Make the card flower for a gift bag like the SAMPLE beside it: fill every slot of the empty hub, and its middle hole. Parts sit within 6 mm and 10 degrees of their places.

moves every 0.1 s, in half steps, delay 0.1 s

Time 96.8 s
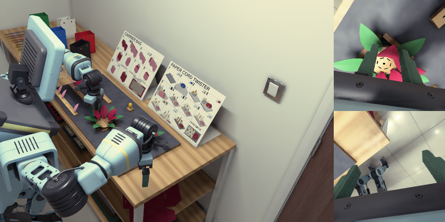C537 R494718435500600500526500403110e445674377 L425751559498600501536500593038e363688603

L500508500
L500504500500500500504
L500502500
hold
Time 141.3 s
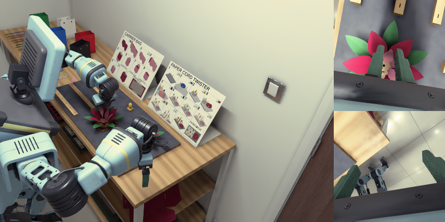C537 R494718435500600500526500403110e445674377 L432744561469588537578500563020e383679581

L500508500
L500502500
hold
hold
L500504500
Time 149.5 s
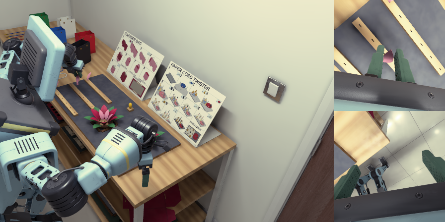C537 R494718435500600500526500403110e445674377 L393733618507590543599500484020e311695616

L552500406502416499500e643454476
L556500398500412500500e644442455
L561500388501404502500e646442435
L567498376504396502500e643446416
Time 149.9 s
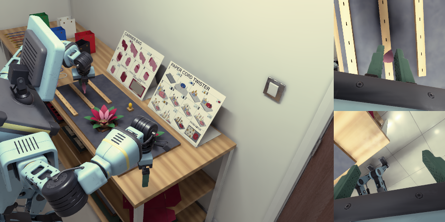C537 R494718435500600500526500403110e445674377 L404733597479589540589501545020e342683610

L570498368503390503500e633466410
L573500365501390502500e617488412
L573512371500396503500
L566526384500408503500
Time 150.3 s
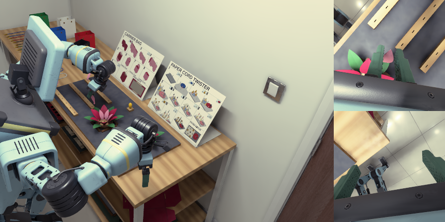C537 R494718435500600500526500403110e445674377 L419733569454587514530500596020e370676592

L548548414500432503500
L529560448500458500500
L514552479499480498500
L503534495
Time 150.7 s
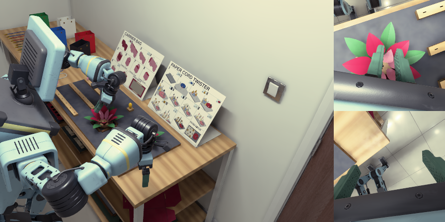C537 R494718435500600500526500403110e445674377 L428743553450587494486499599020e383682583

L500518500
hold
hold
hold
L500504503
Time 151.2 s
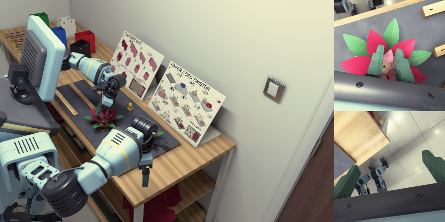C537 R494718435500600500526500403110e445674377 L428746552451587493485500599020e384685584

L501510504
L501512502
L500510500
L497508500
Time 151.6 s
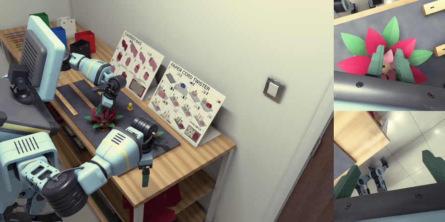C537 R494718435500600500526500403110e445674377 L429748553451587492485500599020e384686584

L497506500
L497506500
L497506500
L497506500
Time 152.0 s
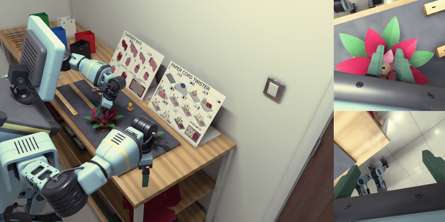C537 R494718435500600500526500403110e445674377 L428749553451587493485500599020e384686584

L500506500
hold
hold
hold
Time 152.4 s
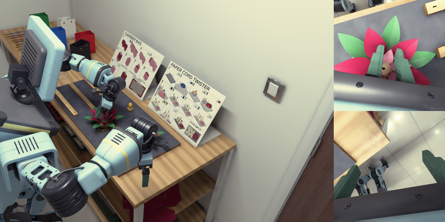C537 R494718435500600500526500403110e445674377 L428750553451587493485500599020e384687585

L500500500500500500507
hold
hold
L500496500
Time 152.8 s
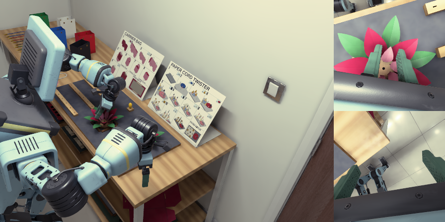C537 R494718435500600500526500403110e445674377 L428750553451587493485500599027e384687585

L497480503500502500500
L489464509500510500500
L467462532500532500500e473468514
L443470560500556497500e453464534
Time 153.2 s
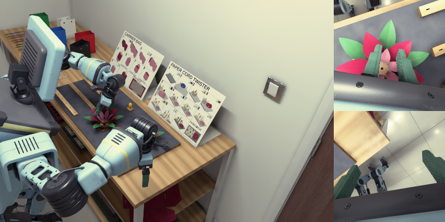C537 R494718435500600500526500403110e445674377 L426745554451587496491500600027e383685585

L419484587500582497500e425468556
L403496605500600497500e402478573
L398500612499608496500e377488580
L399500611497610497500e354498580
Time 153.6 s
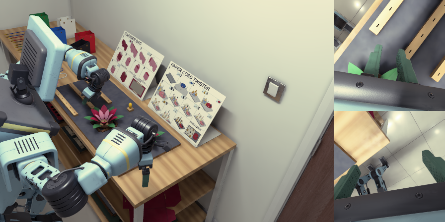C537 R494718435500600500526500403110e445674377 L408742574460588525552500585027e367678596

L404500601499606498500e344514571
L413500592499598498500e333530559
L421502583497588500500e331546543
L429502574498580501500e334556524
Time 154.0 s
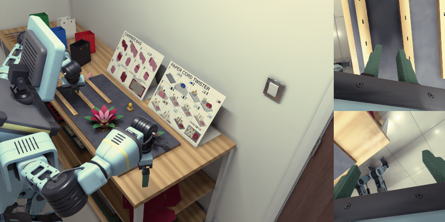C537 R494718435500600500526500403110e445675377 L389742595489590543596499526027e334681611

L435502566498574501500
L440502562498570501500e347592493
L442500558498568501500e357598477
L440502557498566501500e372588460
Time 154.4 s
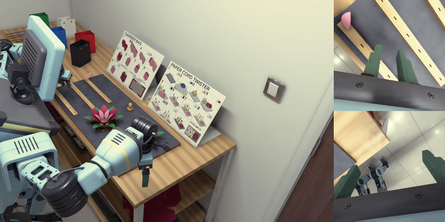C537 R494718435500600500526500403110e445674377 L375742609512590541596499473027e299697613

L440502557500564503500e386574449
Re501498502 L440508557500564503500e399558440
L445514550500560503500
L463520533501540502500
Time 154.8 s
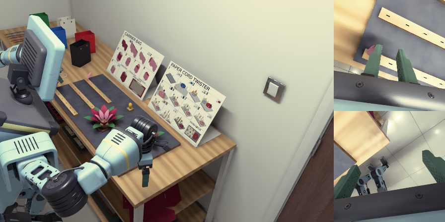C537 R494718435500600500526500403110e445674377 L362744621528591530573500432027e274713603

L484516515500520500500
L495510504
L500504500
hold
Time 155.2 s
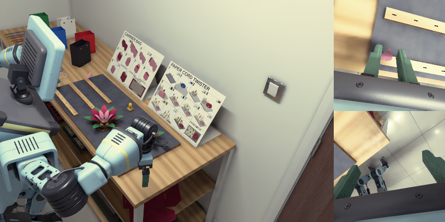C537 R494718435500600500526500403110e445674377 L358746624532591525563499422027e267716597

hold
L500508500
L500516500
L500520500
L500516500500500500495
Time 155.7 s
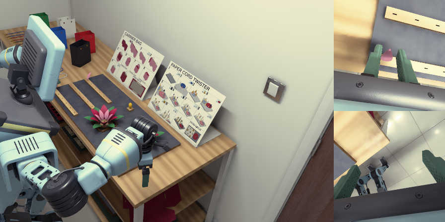C537 R494718435500600500526500403110e445674377 L358748624531591525563500422027e267716597

L500512500
L501508502
hold
hold
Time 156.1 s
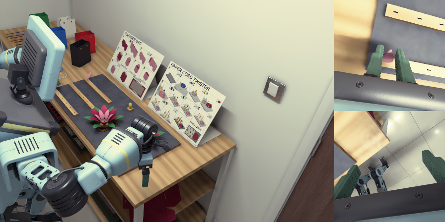C537 R494718435500600500526500403110e445674377 L359751624531591525563500422022e266717597

hold
L499500498500500500497
L500500500500500500497
L500500500
hold
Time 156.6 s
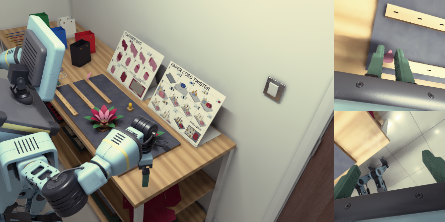C537 R494718435500600500526500403110e445674377 L359751624531591525563500422020e266717597

hold
hold
L500494500
L500486500
L500476500
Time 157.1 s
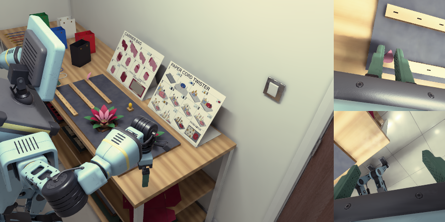C537 R494718435500600500526500403110e445674377 L359750624531591525563500422019e267717597

L500468500
L500472500
L500486500
hold
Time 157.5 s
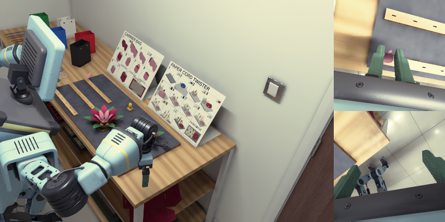C537 R494718435500600500526500403110e445674377 L359745624531591525563500423019e268716598

hold
L509480492502486499500
L520460481502470499500
L533452468500452500500
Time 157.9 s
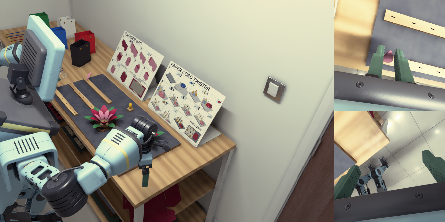C537 R494718435500600500526500403110e445674377 L360742623530591528569500427019e269715599

L541454461500438500500
L545462458500430500500
L547478454502428499500
L549494452502426499500
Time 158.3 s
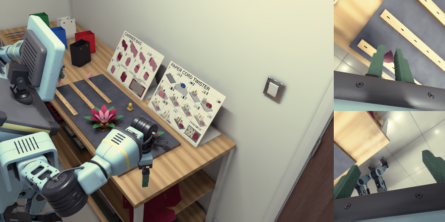C537 R494718435500600500526500403110e445674377 L369733614515591539594500465019e285706609

L549500450500422500500e631446527
L551500445500418500500e636446515
L551498443503418500500e635446501
L556500436501412502500e631434483
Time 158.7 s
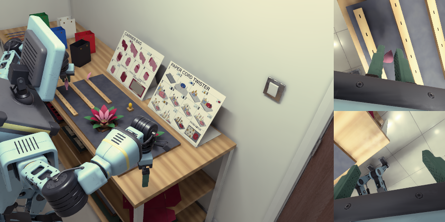C537 R494718435500600500526500403110e445674377 L380732603490590542598500522019e313695616

L563498428500404500500e626422464
L568498422502396499500e622440457
L574498416501392502500e617468456
L577500414501388502500e605484455
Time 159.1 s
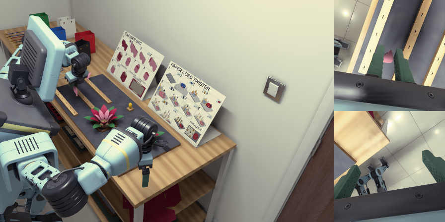C537 R494718435500600500526500403110e445674377 L393732587464589526559500581019e341681610

L579502410501388502500e588490456
L582500407498388501500e571494460
L586498409498388501500
L588504412498388501500
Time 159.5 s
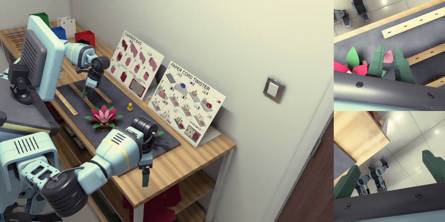C537 R494718435500600500526500403110e445674377 L411732568454588491480500598019e361678600

L587514414498390501500
L582530423497398500500
L570550437497416500500
L553558454497438500500
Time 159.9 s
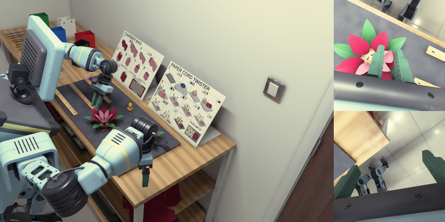C537 R494718435500600500526500403110e445674377 L429737551472588461417499556019e369680595

L531548475499464498500
L512530490499484498500
L502514499499494498500
hold
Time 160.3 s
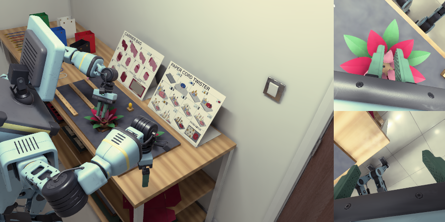C537 R494718435500600500526500403110e445674377 L434746545482587454407499536019e372684595

hold
L500500500
L500502500
L500508500
L500512503
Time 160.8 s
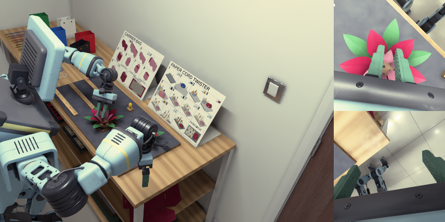C537 R494718435500600500526500403110e445674377 L434746546483587454406500535019e371684596

L500512503
L500510500
L499508496
L499506496
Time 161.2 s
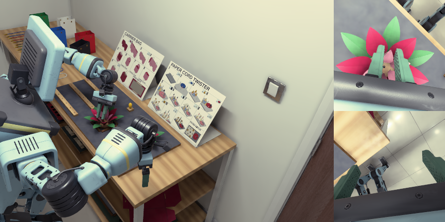C537 R494718435500600500526500403110e445674377 L434748546483587454406500535019e371685596

L500506497
L499506498
L500504500
L500504500
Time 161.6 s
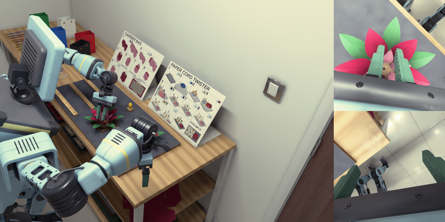C537 R494718435500600500526500403110e445674377 L434750545483587454406500535019e372686596

L500502500
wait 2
L500500500
L500502500500500500508
hold
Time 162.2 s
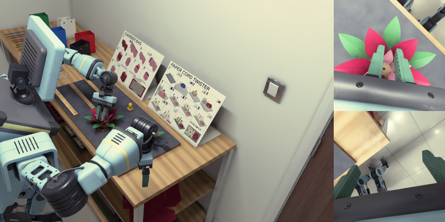C537 R494718435500600500526500403110e445674377 L434750545483587454406500535020e372686596

L500502500
hold
L500498500
L498482504500504500500
L496468511502512499500
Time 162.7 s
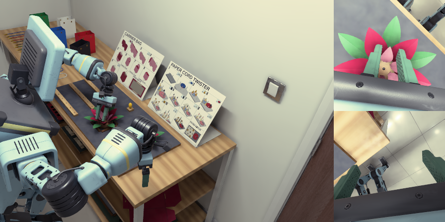C537 R494718435500600500526500403110e445674377 L434750545482587454407500536027e372686596

L487468534502532499500
L472480561502556499500
L461492591502582499500
L455498612503600497500
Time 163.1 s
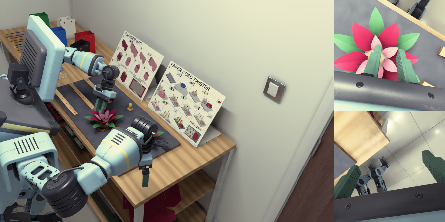C537 R494718435500600500526500403110e445674377 L430744555471588462422501562027e371685596

L452500622504610499500e495502504
L455502625504614499500e486496509
L457502628502614499500e470494520
L460500628502614499500e452490529
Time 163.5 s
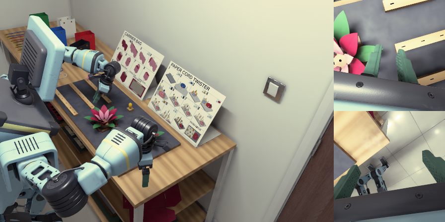C537 R494718435500600500526500403110e445675377 L420744581454589495491501600027e370687598

L463500628502614496500
L466500626500612497500
L468500622500610497500
L470500615500610497500e395502542
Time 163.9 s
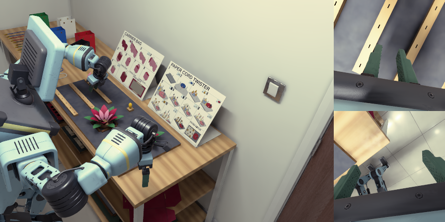C537 R494718435500600500526500403110e445674377 L412744608467590529567500574027e357686605

L474500607500604500500e390506536
L476500600500598500500e395516529
L478500593500592500500e395524524
L479502585498586501500e405528516
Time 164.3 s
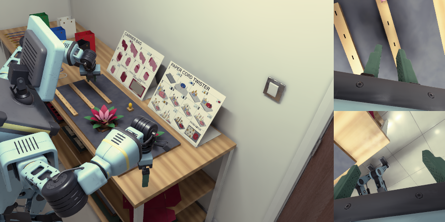C537 R494718435500600500526500403110e445674377 L407744630497590543600500508027e334687613

L479500579498582501500e415532510
L480502573498578501500e427532505
L482502569500574500500e442524501
L482504564500570500500
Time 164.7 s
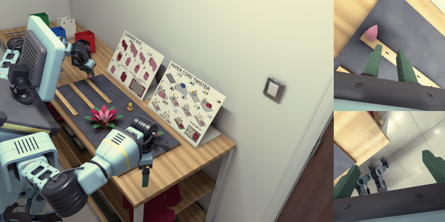C537 R494718435500600500526500403110e445675377 L402745647520591536587500451027e316694616

L485508551500556500500
L489510534501540502500
L494506518503520500500
hold
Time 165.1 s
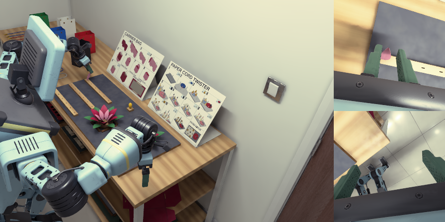C537 R494718435500600500526500403110e445674377 L399746657531591526564500423027e309698616

L500500500500500500500
hold
hold
L502510499
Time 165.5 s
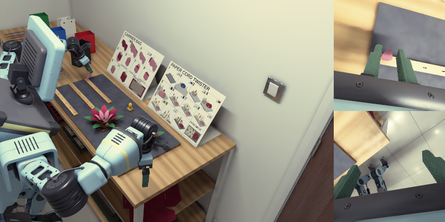C537 R494718435500600500526500403110e445674377 L399746657532591526563500422027e309698616

L502518499
L500522500
L498518501500502500495
L500514500
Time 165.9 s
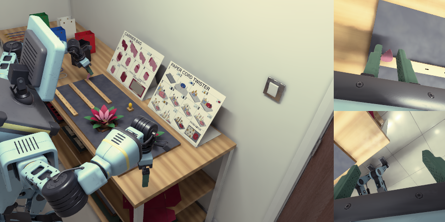C537 R494718435500600500526500403110e445674377 L399750657532591526563500422027e309699616

L500510500
hold
hold
hold
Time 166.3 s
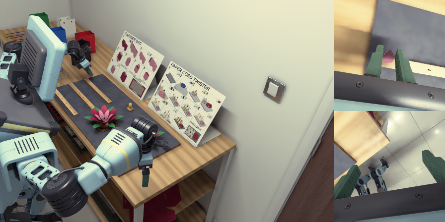C537 R494718435500600500526500403110e445674377 L399752657532591526562500422022e309700616

L500500500500498500497
hold
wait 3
L500498500
L500494500
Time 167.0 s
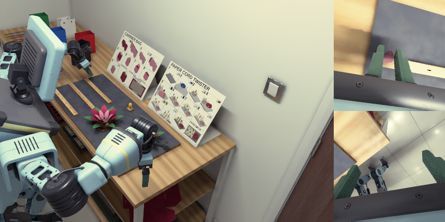C537 R494718435500600500526500403110e445674377 L399752657532591526563500422019e309700616

L500486500
L500476500
L500468500
L500472500
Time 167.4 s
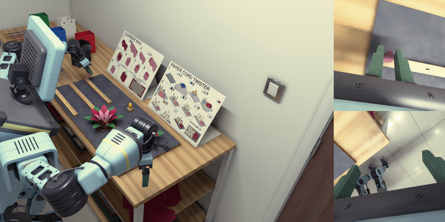C537 R494718435500600500526500403110e445674377 L399749657532591526563500422019e309699616

L500486500
hold
hold
L504480489500488500500
